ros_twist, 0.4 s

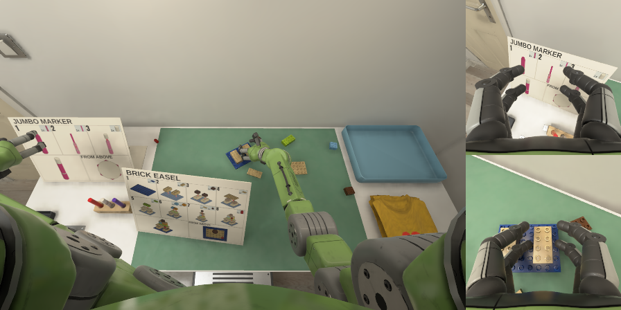R 622 -67 37, 64 39 -67, 52 -86 0, 43, tips 18 -29 147, 18 29 146, -18 28 146, -18 -28 146. L 436 621 356, 77 28 -57, 34 -94 0, 62, tips 18 39 147, 18 -39 147, -18 -39 147, -18 39 147. Base. Head 0 60. Camera 99 2 873, 50 0 -87, 0 -100 0

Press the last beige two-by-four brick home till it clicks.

right_twist: {linear: {x: -0.001, y: -0.001, z: 0.024}, angular: {x: 0.00, y: 0.00, z: 0.00}}
right_gripper: {position: 0.042}
right_thumb: {thumb_x: 0.000, thumb_y: 0.000, thumb_z: 0.000}
right_index: {index_x: 0.000, index_y: 0.000, index_z: 0.000}
right_middle: {middle_x: 0.000, middle_y: 0.000, middle_z: 0.000}
right_ring: {ring_x: 0.000, ring_y: 0.000, ring_z: 0.000}
left_twist: {linear: {x: 0.000, y: 0.000, z: 0.000}, angular: {x: 0.00, y: 0.00, z: 0.00}}
left_gripper: {position: 0.062}
left_thumb: {thumb_x: 0.000, thumb_y: 0.000, thumb_z: 0.000}
left_index: {index_x: 0.000, index_y: 0.000, index_z: 0.000}
left_middle: {middle_x: 0.000, middle_y: 0.000, middle_z: 0.000}
left_ring: {ring_x: 0.000, ring_y: 0.000, ring_z: 0.000}
cmd_vel: {linear: {x: 0.000, y: 0.000}, angular: {z: 0.000}}
head: {pan: 0.00, tilt: 0.00}
